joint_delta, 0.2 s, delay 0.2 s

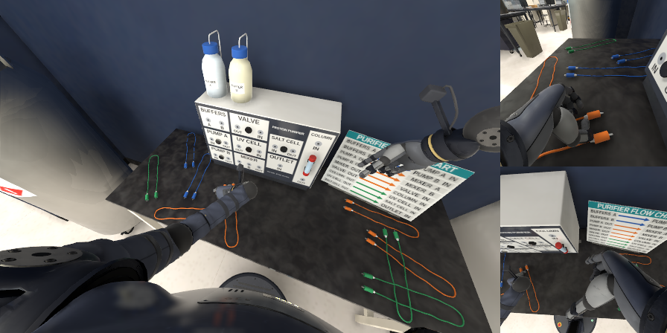R joints 107 75 -102 120 95 -66 88, 457 -236 401, -19 64 -74, 77 -37 -52, 72, tips 15 -12 123, 15 105 124, 6 44 75, -10 40 66, -21 39 60. L joints 23 6 -42 63 -24 -96 159, 531 226 16, 49 20 -85, 36 -93 0, 13, tips 17 -27 106, 17 -66 107, 6 -43 74, -10 -40 66, -21 -39 60. Torso joints 877. Base. Head 11 52. Camera 124 14 762, 61 12 -78, 19 -98 0

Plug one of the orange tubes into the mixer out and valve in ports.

Rt500501501i500500500m500500501r500499500l500500500 L503486500448494536520498t500499500i500499500m500500500r500500500l500500500 B500500500
